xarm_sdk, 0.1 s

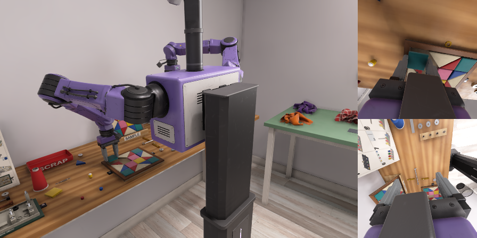R 510 -301 333, 0 0 -100, -100 -1 0, 94. L 480 181 44, 0 0 -100, 0 -100 0, 48. Base. Camera -496 593 577, 69 -64 -33, -69 -72 -5
right.set_servo_cartesian([510.0, -300.7, 332.8, 180.0, -0.1, -89.5])
right.set_gripper_position(847)
left.set_servo_cartesian([479.8, 180.9, 43.8, 179.8, -0.1, 0.2])
left.set_gripper_position(436)
base.move(0.0, 0.0, 0.0)

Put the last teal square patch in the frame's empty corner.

right.set_servo_cartesian([510.0, -300.6, 332.7, 180.0, -0.1, -89.5])
left.set_servo_cartesian([480.1, 180.9, 31.5, 179.8, 0.0, 0.2])
left.set_gripper_position(365)
